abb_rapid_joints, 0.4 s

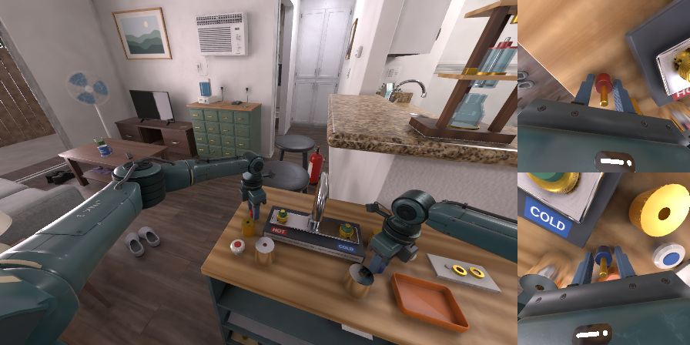R joints 82 39 -95 90 84 -80 6, 501 -191 20, 0 1 -100, 71 -71 0, 38. L joints 83 28 -94 62 89 -80 -11, 585 205 17, -1 -1 -100, -71 -70 1, 36. Torso joints 319. Base. Camera 115 28 491, 81 27 -51, 32 -95 0
T_ROB_R: MoveAbsJ [82.4,39.4,-94.7,89.8,84.3,-80.1,6.2], vmax, fine, tool0;
T_ROB_R: g_MoveTo 38.2;
T_ROB_L: MoveAbsJ [82.9,27.8,-94.5,61.6,88.6,-80.2,-11.1], vmax, fine, tool0;
T_ROB_L: g_MoveTo 35.5;
Set_torso [318.9];
Set_base [0.0,0.0,0.0];

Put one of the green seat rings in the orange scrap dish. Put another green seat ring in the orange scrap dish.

T_ROB_R: MoveAbsJ [82.6,39.5,-94.6,90.0,84.4,-80.3,6.3], vmax, fine, tool0;
T_ROB_R: g_MoveTo 40.7;
T_ROB_L: MoveAbsJ [84.6,28.5,-93.6,63.0,89.0,-82.4,-10.5], vmax, fine, tool0;
T_ROB_L: g_MoveTo 40.7;
Set_base [0.1,0.0,0.0];
